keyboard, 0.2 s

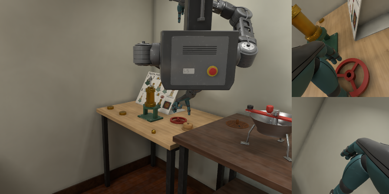R 229 -130 1642, 0 85 52, 20 -51 84, 96, tips 15 -12 123, 21 106 124, 4 106 125, -13 107 122. L 244 490 1498, 0 100 0, 83 0 -56, 89, tips 15 5 124, 24 -99 126, 6 -99 125, -10 -40 66. Base. Camera 564, 0 25 97, 100 0 0

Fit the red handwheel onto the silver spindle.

L> a1 f24 w1 q1 x13 thumb 1 -14 2 index 0 5 1 middle 0 7 0 ring 0 0 -2
